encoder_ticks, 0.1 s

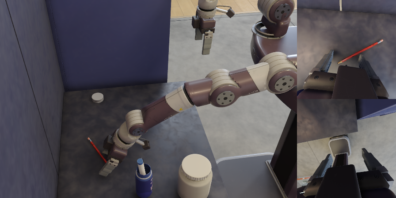R joints -2 1 19 127 0 33 2, 327 -180 248, 0 0 -100, 0 -100 0, 94. L joints -2 96 -3 30 8 28 -13, 733 149 17, 49 -8 -87, -17 -99 0, 81. Torso joints 702. Camera 693 880 944, -11 -74 -66, -99 15 0
2027,2060,2267,3494,2047,2419,2070,94,2023,3135,2017,2384,2137,2366,1897,81,702

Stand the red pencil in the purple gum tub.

2027,2060,2267,3494,2047,2419,2070,94,2023,3142,2012,2378,2136,2372,1898,41,702
